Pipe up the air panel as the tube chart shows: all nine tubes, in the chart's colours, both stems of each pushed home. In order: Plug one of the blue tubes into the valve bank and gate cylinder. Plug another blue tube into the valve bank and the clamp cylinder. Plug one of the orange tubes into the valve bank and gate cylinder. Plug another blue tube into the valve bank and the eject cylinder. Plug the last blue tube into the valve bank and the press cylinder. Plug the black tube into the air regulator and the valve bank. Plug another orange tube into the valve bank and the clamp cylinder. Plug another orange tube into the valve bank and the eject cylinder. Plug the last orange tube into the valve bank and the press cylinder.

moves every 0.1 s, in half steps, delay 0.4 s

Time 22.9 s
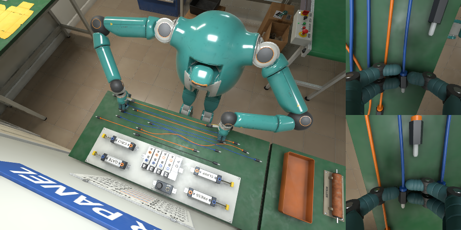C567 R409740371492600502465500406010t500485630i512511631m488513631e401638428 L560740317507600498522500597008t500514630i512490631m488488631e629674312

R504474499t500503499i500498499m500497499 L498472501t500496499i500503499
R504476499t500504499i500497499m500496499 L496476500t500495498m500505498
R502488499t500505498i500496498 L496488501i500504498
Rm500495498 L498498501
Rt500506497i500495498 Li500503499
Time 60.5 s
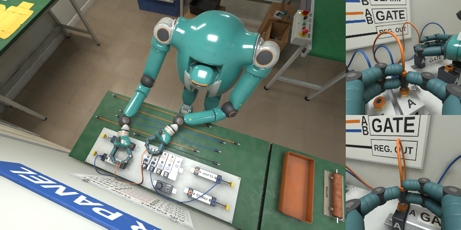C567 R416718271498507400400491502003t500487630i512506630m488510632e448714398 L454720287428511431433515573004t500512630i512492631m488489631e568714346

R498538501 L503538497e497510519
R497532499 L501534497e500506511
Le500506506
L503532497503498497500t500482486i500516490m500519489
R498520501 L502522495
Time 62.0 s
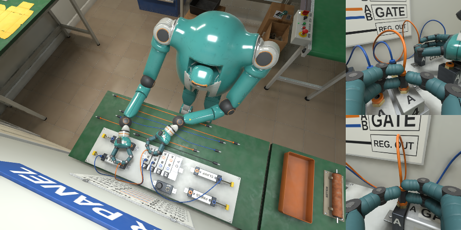C567 R416720271498508400400490501003t500488630i512505630m488510632e448715398 L454721287429511431433515572003t500511630i512493631m488489632e567716350

Rt500493500i500513501m500508499 Lt500508500i500489500m500493499
R502506499t500491500i500513500m500510499 Lt500509501i500488500m500491500
Rt500491501i500512501 Lt500509501i500489500m500490500
R502510506503498501500t500496499i500505500m500504500 L504506505t500504500i500495500m500496500
R501498525505496502500t500500499i500501500 L517496517502502495500t500501499i500499500
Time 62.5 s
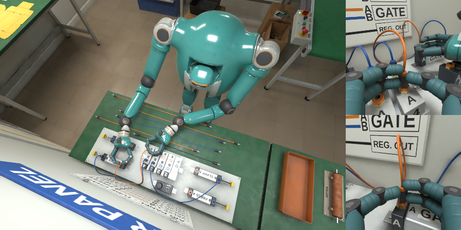C567 R416719271497507400401490502007t500486629i512510630m488511630e448715398 L454721287429510431432515572008t500513629i512489630m488488630e567716350

R500486549509492505500i500499500 L534484532505504490500e547508477
R497472559513482512500 L544470536506506483500t500499500
R495462560517476517500 L550462534506508478500
R494464560520474518500e431462553 L554462528508510476500
R494474560524476518500e431456549 L562472521507510474500
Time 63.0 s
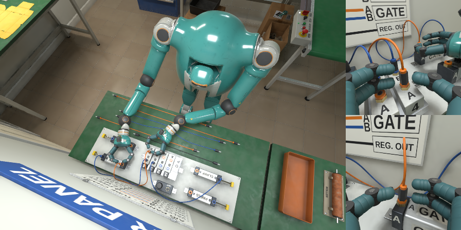C567 R416718276500510401401488498023t500479629i512520630m488519630e445715403 L458720290428514432434517573024t500521629i512480630m488480630e572717349

R491478564527478520500 L572478515508512471500
R488488563527480520500 L579488510510510470500e560472444
R486488563527482520500 L581490505508510471500e561464446
R487492561529482519500 L581492503507512469500
R488492563530482521500 L583490504508512467500
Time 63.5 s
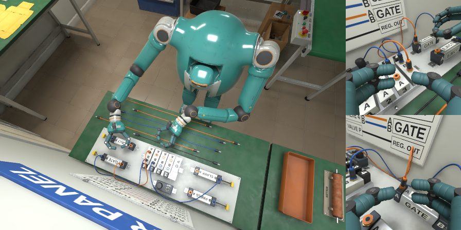C567 R415710293518532407407474473022t500480629i512519630m488519630e428705418 L474712298428535440446526580023t500520630i512481630m488481630e587713336

R488494563530484521500 L583494504508512467500
R487494561530484521500 L582496502509512468500e553454460
R489498560530484521500 L581498503509512468500e550450463
R490506557529486519500 L576504502508512467500
R490512557529486519500 L576512502510514466500
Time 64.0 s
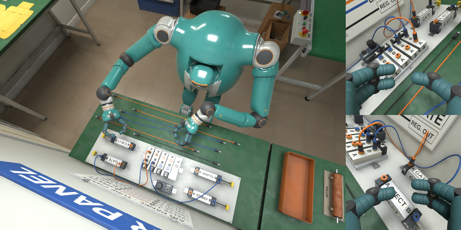C567 R412708311523559422419467451022t500480629i512519630m488519630e415692427 L497710300436559451464533587023t500520630i512481630m488481630e603704323

R492522557531486518500 L574520503512514465500
R491528555531486520500 L572524504510514466500
R491530553531486520500 L572528502512512465500
R491532555531484518500 L572532504514512464500
R491532555531484518500 L571532505515514466500
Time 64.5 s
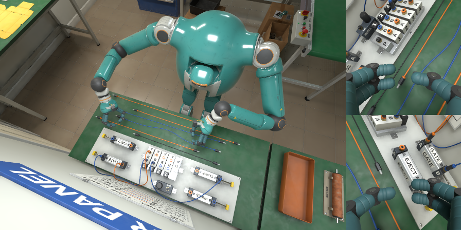C567 R410711328519582445433470432022t500480629i512519630m488519630e409679432 L519713302452581465486533593023t500520630i512481630m488481630e616692316

R491532555531486518500 L571532505515516468500
R491534553531486518500 L570534503515516466500
R494536550528486517500 L565536502515514466500e517476493
R495542543528484517500 L556542502515514468500e509482494
R494548539528484517500 L550548502516514470500
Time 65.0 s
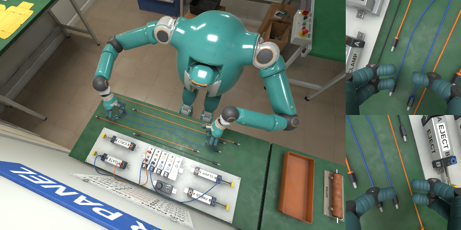C567 R407719344508596473448481417022t500480629i512519630m488519630e406671434 L539721303476595480507522597023t500520630i512481630m488481630e625684315

R496548527525486514500 L537548502514512475500
R499544520520490512500 L525542503510510481500
R499526509 L511524502505506490500
R500508504503498503500 L504508499
hold
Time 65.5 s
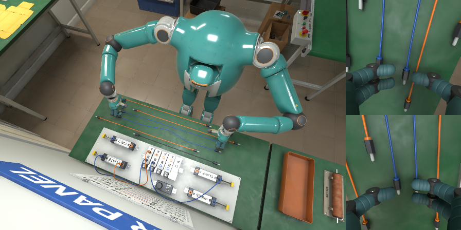C567 R405731356495600498462497407022t500480629i512519630m488519630e405670431 L555733304502600496524504597023t500520630i512481630m488481630e627681314

hold
R503508503499496498500 L500508500501504497500
R507516506499494498500 L499516498501506497500
R505520507 L499512498
R503516503 L500506500500502500500
